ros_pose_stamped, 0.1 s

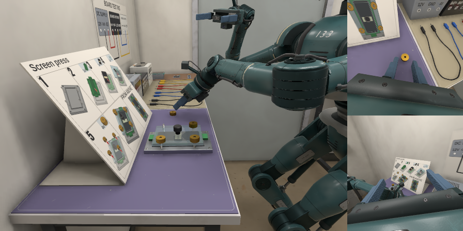R 438 -96 343, 76 65 -7, 65 -75 13, 110. L 559 -2 48, 62 -36 -70, -50 -86 0, 36. Base. Camera 543 748 304, 5 -93 -37, -100 -4 -4
right_pose: {position: {x: 0.4382, y: -0.0959, z: 0.3432}, orientation: {x: -0.668, y: -0.298, z: -0.654, w: 0.195}}
right_gripper: {position: 0.1100}
left_pose: {position: {x: 0.5585, y: -0.0022, z: 0.0477}, orientation: {x: 0.891, y: -0.239, z: 0.373, w: 0.102}}
left_gripper: {position: 0.0358}
base: {forward: 0.0000, left: 0.0000, turn_left: 0.000}

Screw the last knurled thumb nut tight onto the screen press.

right_pose: {position: {x: 0.4383, y: -0.0959, z: 0.3432}, orientation: {x: -0.668, y: -0.298, z: -0.654, w: 0.195}}
left_pose: {position: {x: 0.5662, y: -0.0066, z: 0.0389}, orientation: {x: 0.891, y: -0.239, z: 0.373, w: 0.102}}
base: {forward: -0.0001, left: 0.0001, turn_left: 0.000}
